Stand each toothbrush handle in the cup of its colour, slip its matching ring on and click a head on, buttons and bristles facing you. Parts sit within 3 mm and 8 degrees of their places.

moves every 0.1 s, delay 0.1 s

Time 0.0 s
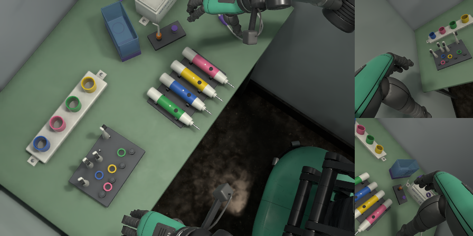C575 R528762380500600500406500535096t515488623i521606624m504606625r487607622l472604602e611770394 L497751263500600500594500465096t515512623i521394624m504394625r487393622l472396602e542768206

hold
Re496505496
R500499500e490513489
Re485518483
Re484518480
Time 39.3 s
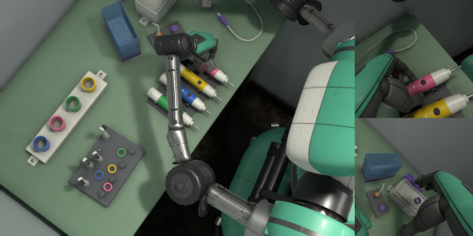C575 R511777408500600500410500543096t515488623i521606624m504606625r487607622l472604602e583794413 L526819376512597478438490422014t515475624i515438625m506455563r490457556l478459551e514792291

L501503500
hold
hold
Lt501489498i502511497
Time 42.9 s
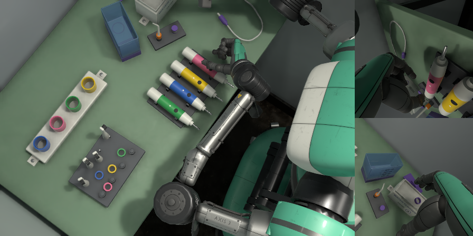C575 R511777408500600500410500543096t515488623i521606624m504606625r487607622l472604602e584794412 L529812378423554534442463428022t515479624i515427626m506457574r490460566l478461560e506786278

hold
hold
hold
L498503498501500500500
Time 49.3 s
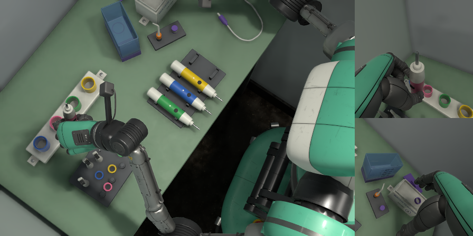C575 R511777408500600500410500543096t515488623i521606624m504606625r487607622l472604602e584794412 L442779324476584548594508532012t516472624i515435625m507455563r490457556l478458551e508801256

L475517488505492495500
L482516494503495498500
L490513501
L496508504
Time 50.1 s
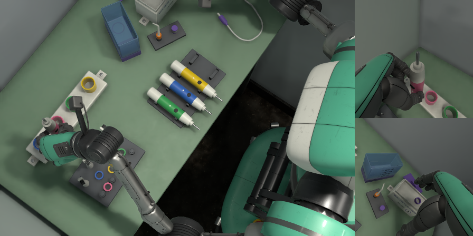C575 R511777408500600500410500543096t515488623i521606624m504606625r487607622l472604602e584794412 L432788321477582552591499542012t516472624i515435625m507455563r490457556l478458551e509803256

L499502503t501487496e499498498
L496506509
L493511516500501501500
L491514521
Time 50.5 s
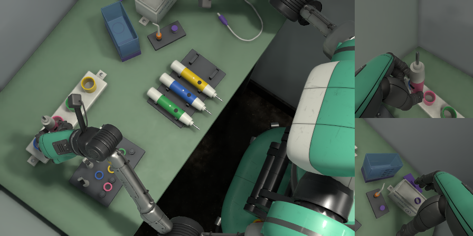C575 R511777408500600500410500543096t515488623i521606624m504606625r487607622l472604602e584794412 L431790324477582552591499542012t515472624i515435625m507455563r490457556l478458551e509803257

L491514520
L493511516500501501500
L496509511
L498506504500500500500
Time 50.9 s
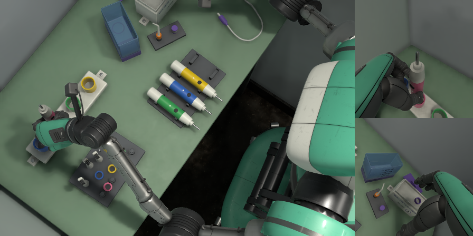C575 R511777408500600500410500543096t515488623i521606624m504606625r487607622l472604602e584794412 L427796332477582552591500540012t515472624i515435625m507455563r490457556l478458551e509803262

L500505500
L501506499
L501508500
L500510500
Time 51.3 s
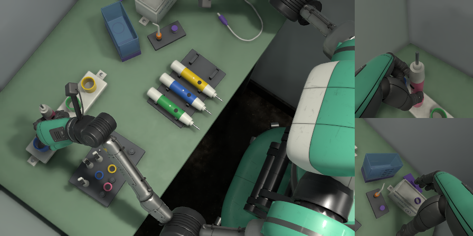C575 R511777408500600500410500543096t515488623i521606624m504606625r487607622l472604602e584794412 L427799332477582552591500541012t515472624i515435625m507455563r490457556l478458551e510804262

L500510500
L501510499
L501508499
L501505500
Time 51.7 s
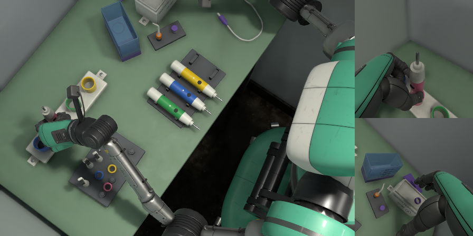C575 R511777408500600500410500543096t515488623i521606624m504606625r487607622l472604602e584794412 L427804332477582552591500541012t515472624i515435625m507455563r490457556l478458551e511806261

hold
hold
L500501499
hold
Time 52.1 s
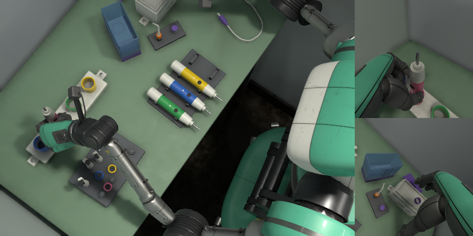C575 R511777408500600500410500543096t515488623i521606624m504606625r487607622l472604602e584794412 L427805332477582552591500541012t516472624i515435625m507455563r490457556l478458551e511807261

hold
L500501500t500493498i501507498
L500500500t499500500i500501500
Lt500501500i500499500
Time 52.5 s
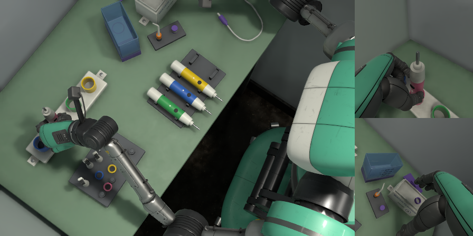C575 R511777408500600500410500543096t515488623i521606624m504606625r487607622l472604602e584794412 L427805332477582552591500541013t516473624i516435625m507455563r490457556l478458551e511807261

Lt500501500i500498500
L502497496t500502500i500498500
L504493492t500502500i500497500
L505488487t500504500i500495500m500501504r500500503l500501503
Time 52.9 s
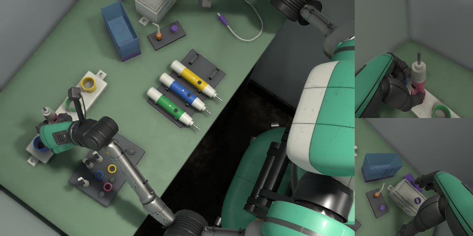C575 R511777408500600500410500543096t515488623i521606624m504606625r487607622l472604602e584794412 L427804331477582552591500541016t516475624i515432625m507455563r490457556l478458551e511807261

L507485485m500501507r500501503
L506486486m500501509r500502507l501502506
L505490489r500501504l500501504
L503494493t499501500m500500504l500500503
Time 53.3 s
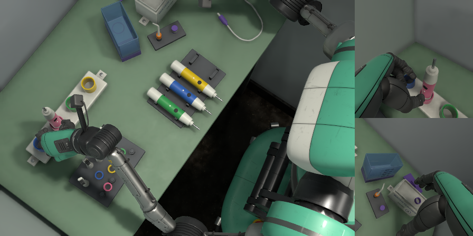C575 R511777408500600500410500543096t515488623i521606624m504606625r487607622l472604602e584794412 L430799325477582552591500541021t516478624i515428625m507457571r490459561l479460555e511807257

Lr500500502l500500502
Lm500500502
Lr500500502
L500499500r500500502l500500501
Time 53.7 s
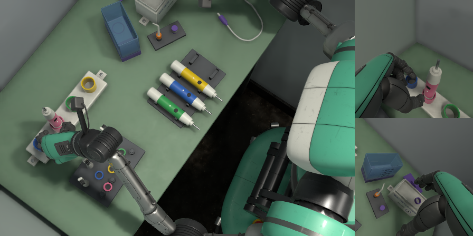C575 R511777408500600500410500543096t515488623i521606624m504606625r487607622l472604602e584794412 L430798324477582552591500541022t515479624i515428625m507457574r490459563l478460558e511807256

R501494499e501495499 L501494500e502496502
R502487499e502488497 L501486500500500501500e506491506
R502479499500500501500e504480495 L501478500r500501501l501501501e509484509
R502475499e505476495 L502475499e510479511
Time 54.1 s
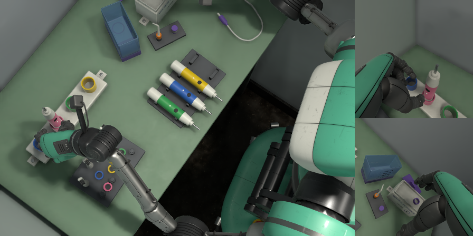C575 R511773407500600500410500543096t515488623i521606624m504606625r487607622l472604602e584791412 L430794324476582552591501541022t515479624i515428625m507457574r490459565l478460559e512805257

R501472500e503473494 L502471499e510476511
R500476500e504475494 L501476500500500500500e509476508
R500480499e506477495 L500481501e509477506
R500481500e506478495 L500482500e509478505
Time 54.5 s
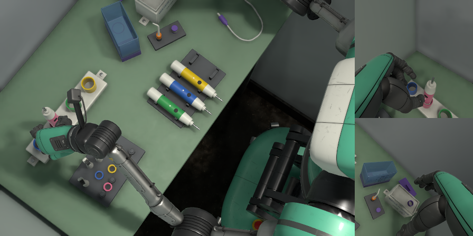C575 R511760407499600500410500543096t515488623i521606624m504606625r487607622l472604602e586777409 L431781324476582553591501541022t515479624i515428625m507457574r490460566l479461560e517792262

R500480500e505478495 L500480500e508477505
R500480500e505478495 L500480500e508477505
R500481500e505479495 L500481500e508477505
R500480500e504478495 L500480500e508476505
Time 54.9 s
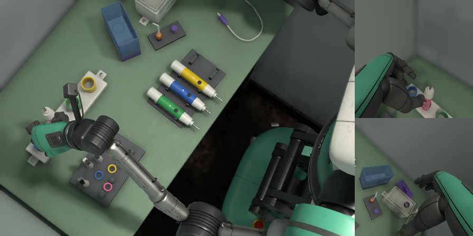C575 R511753407499600500410499543096t515488623i521606624m504606625r487607622l472604602e587770407 L431773324476582553591501540022t515479624i515428625m507457574r490460566l479461560e519785264

R500481500e504478495 L500481500e508476505
R500481500e504478495 L500481500e508476505
R499481500e503478495 L500482500e508476506
R499483500e504479495 L500484501e508477507
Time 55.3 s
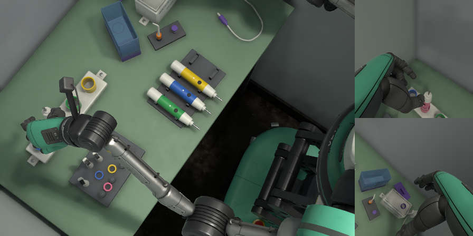C575 R511744407499600500410499543096t515488623i521606624m504606625r487607622l472604602e589760405 L430765324476582553591501541022t515479624i515428625m507457574r490460566l479461560e523774266

R499489500e504484495 L500489501500500499500e508481507
R499495501500500499500e502493496 Le506490507
R500500501 L500501500
R500501500500500500500
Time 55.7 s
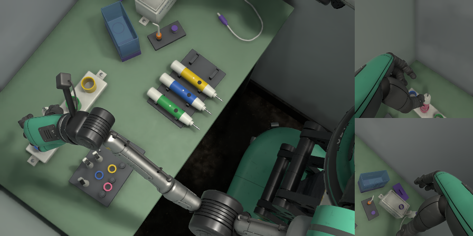C575 R511741408500600500410501543096t515488623i521606624m504606625r487607622l472604602e590754403 L431762324477582553591500540022t515479624i515428625m507457574r490460566l479461560e526767269

hold
R500497500
hold
L505500502499500501500
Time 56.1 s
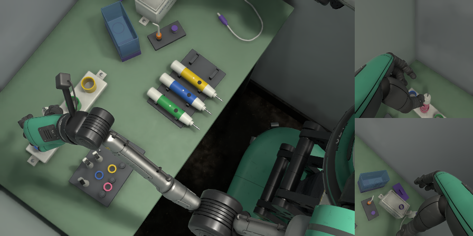C575 R510741408500600500410500543096t515488623i521606624m504606625r487607622l472604602e590754403 L430762324477582553591500541022t515479624i515428625m507457574r490460566l479461560e526767269

L511503505499501501500e501505492
L518508509498505502500e501509482
L525512512495509504500e503512479
L527512512493512505500e506514483
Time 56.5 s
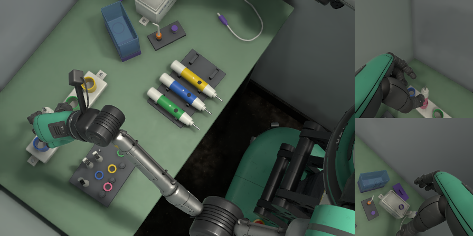C575 R510740408500600500410500543096t515488623i521606624m504606625r487607622l472604602e590754403 L436765327477583551593504536022t515479624i515428625m507457574r490460566l479461560e527769265

L524510512492514506500
L521509511492516507500e508512492
L519508510492516507500e508511492
L518507509492516507500
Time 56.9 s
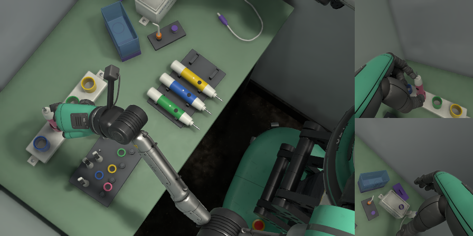C575 R511740408500600500410500543096t515488623i521606624m504606625r487607622l472604602e590754403 L446770332479587545598516514022t515479624i515428625m507457574r490460566l479461560e530775259

L518507509492516507500
L518507509492516507500
L518508509491516507500
L519508509492516507500
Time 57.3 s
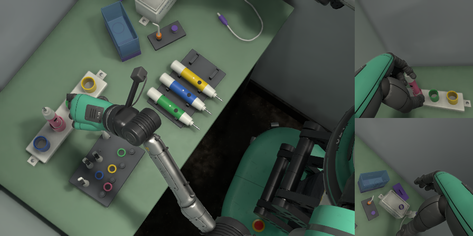C575 R511740408500600500410500543096t515488623i521606624m504606625r487607622l472604602e590754403 L454773336479590539596527488022t515479624i515428625m507457574r490460566l479461560e532778255

L519508509492515507500
L518508509492515506500
L518507509492516507500
L518508509492516507500
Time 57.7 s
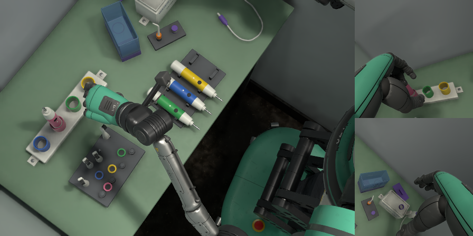C575 R511740408500600500410500543096t515488623i521606624m504606625r487607622l472604602e590754403 L462777340478592532587533463022t515479624i515428625m507457574r490460566l479461560e533779250

L519508509492516507500
L519508509491515507500
L519508509491515507500
L518508509492516507500
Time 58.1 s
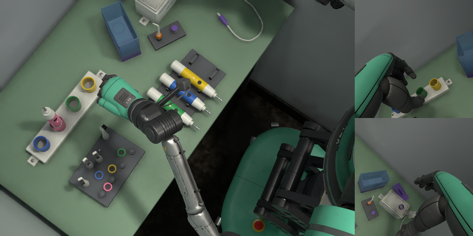C575 R511740408500600500410500543096t515488623i521606624m504606625r487607622l472604602e590754403 L470781344474593525572535440022t515479624i515428625m507457574r490460566l479461560e533779247

L518508509492516507500
L519508509492516507500
L519508509492516506500
L519508509492515506500
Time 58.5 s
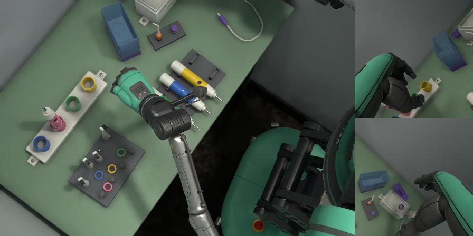C575 R511740408500600500410500543096t515488623i521606624m504606625r487607622l472604602e590754403 L479785348469593519548532419022t515479624i515428625m507457574r490460566l479461560e531777244

L519508509492515507500
L519508509491516507500
L519508509491516507500
L519508509492515507500
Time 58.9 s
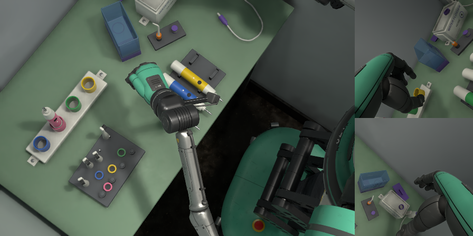C575 R511740408500600500410500543096t515488623i521606624m504606625r487607622l472604602e590754403 L486788351464592515528526407022t515479624i515428625m507457574r490460566l479461560e530776244

L519508509492515507500
L519508509492516507500
L519509508492516507500
L518509508492516506500
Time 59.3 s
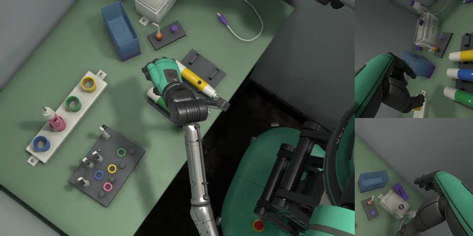C575 R511740408500600500410500543096t515488623i521606624m504606625r487607622l472604602e590754403 L494792355457589513503515401022t515479624i515428625m507457574r490460566l479461560e528774246

L519509508491515506500
L519509509491515507500
L519508509492516507500
L519508508492516507500
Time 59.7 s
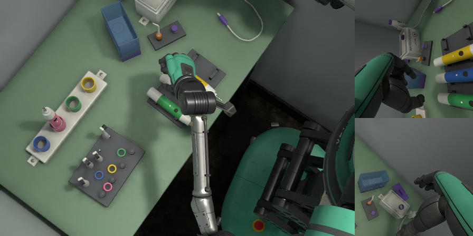C575 R511740408500600500410500543096t515488623i521606624m504606625r487607622l472604602e590754403 L502797359450586512476500403022t515479624i515428625m507457574r490460566l479461560e526772250

L519509508492515507500
L518510508492515507500
L518510508491516507500
L520511508491516507500
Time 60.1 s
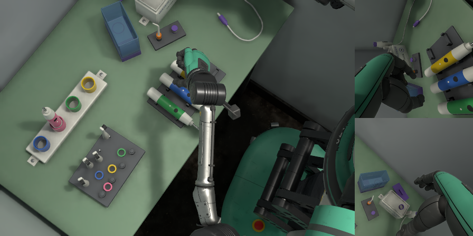C575 R511740408500600500410500543096t515488623i521606624m504606625r487607622l472604602e590754403 L509801362445582513458486410022t515479624i515428625m507457574r490460566l479461560e525770253

L522512509492515506500
L522515509493513505500
L522518509495510504500
L515518505497506503500
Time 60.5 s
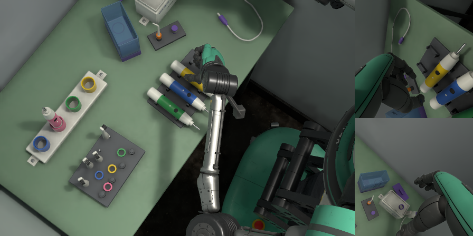C575 R511740408500600500410500543096t515488623i521606624m504606625r487607622l472604602e590754403 L518807366440579516442472424022t515479624i515428625m507457574r490460566l479461560e525769260

L506515500
L501509498
L499504499
hold
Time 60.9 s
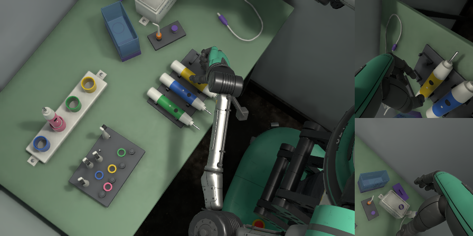C575 R511740408500600500410500543096t515488623i521606624m504606625r487607622l472604602e590754403 L521812367439578517440469426022t515479624i515428625m507457574r490460566l479461560e527771261

hold
L499505499
L498512497500499499500
L497515496
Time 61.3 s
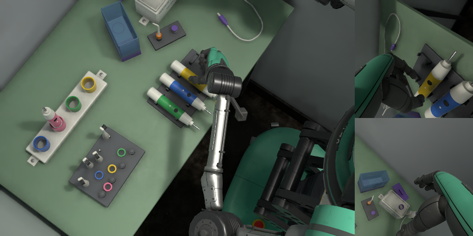C575 R511740408500600500410500543096t515488623i521606624m504606625r487607622l472604602e590754403 L520815367440578516440470426022t515479624i515428625m507457574r490460566l479461560e527772260

L497515496
L497513497
L498510497
L499505498
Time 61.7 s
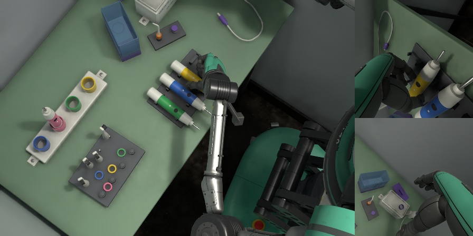C575 R511740408500600500410500543096t515488623i521606624m504606625r487607622l472604602e590754403 L519821365440578516440470426022t515479624i515428625m507457574r490460566l479461560e528773259

hold
hold
Lt500498500i499503500
Lt500495500i499505500
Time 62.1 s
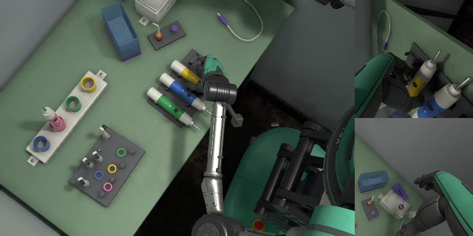C575 R511740408500600500410500543096t515488623i521606624m504606625r487607622l472604602e590754403 L519821365440578516440470426022t515479624i515428625m507457574r490460566l479461560e528774259

Li500505500
Lt500496500i500506500
Lt500497500i500506500
Lt500497500i500505500
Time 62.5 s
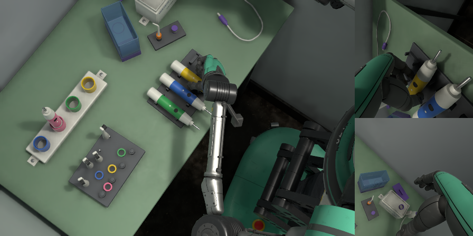C575 R511740408500600500410500543096t515488623i521606624m504606625r487607622l472604602e590754403 L519821365440578516440470426014t515474624i515433626m507457574r490460566l479461560e528773259

Lt500498500
Lt501493498i502508497m500500498r500500499l500500499
Lt501488497i502513496m500500497r500500497l500500497
Lt501486496i502514495m500500497l501500497
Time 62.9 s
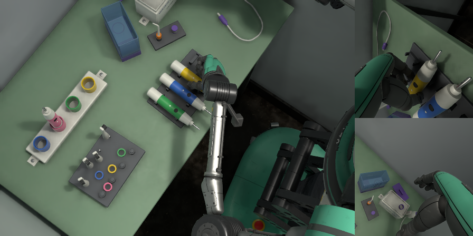C575 R511740408500600500410500543096t515488623i521606624m504606625r487607622l472604602e590754403 L519821365440578516440470426012t515473624i515435625m507457573r490460565l479461559e528773259

Li502514496m500500497r500500497
Lm500500497r500500497l501499497
Li502514496m500500497
Lm500500497r500500497
